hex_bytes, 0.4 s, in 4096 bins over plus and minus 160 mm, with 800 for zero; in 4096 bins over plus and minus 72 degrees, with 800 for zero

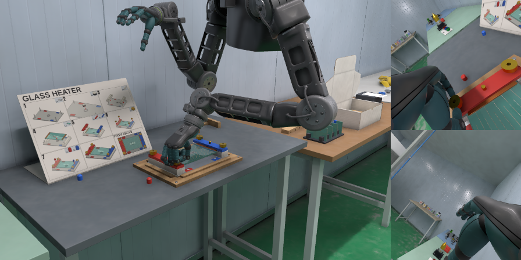R -188 97 1245, -32 70 -63, -30 -71 -63, 96, tips 15 -12 123, 21 106 124, 4 106 125, -13 107 122. L -62 498 1151, 0 100 1, 74 -1 67, 14, tips 17 -27 106, 17 -67 108, 6 -44 73, -10 -41 65. Base. Camera 546, 0 31 95, 100 0 0

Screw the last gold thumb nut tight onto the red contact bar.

8008008008008008000008008008008008008008008008008008008007F88128018068076D2DCE800800800800800800800800800800800800800800800
